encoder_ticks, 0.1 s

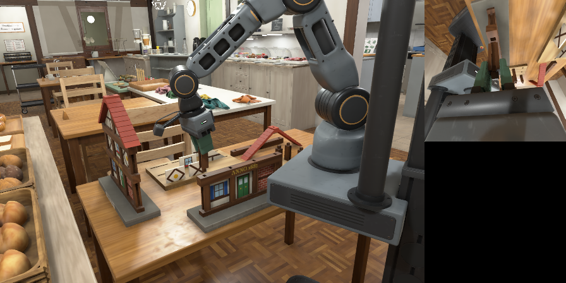R joints -44 21 110 -7 63 -22, 346 250 235, -9 -24 -97, 94 -34 0, 19. Torso joints 515. Base. Camera -157 840 521, 59 -74 -33, -79 -61 -4
1544,2283,3301,1968,2765,1802,19,515,0,0,2048

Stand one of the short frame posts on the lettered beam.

1544,2286,3301,1967,2762,1803,0,515,0,0,2048
